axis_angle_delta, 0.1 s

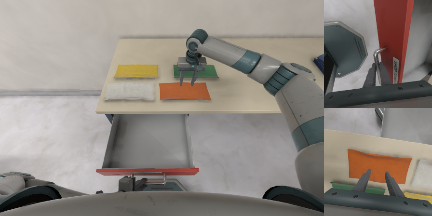R 681 -141 883, 10 0 -99, 0 100 0, 54. L 200 85 701, 40 -35 -85, 90 1 43, 14. Base. Head 0 55. Camera 127 0 1430, 57 0 -82, 0 -100 0

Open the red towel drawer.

right position: 0.0 0.0 0.0
left position: -0.9 0.2 0.0; rotation: 0.59 0.47 -0.65 0.7; gripper: 0.7
base: 0.0 0.0 0.0
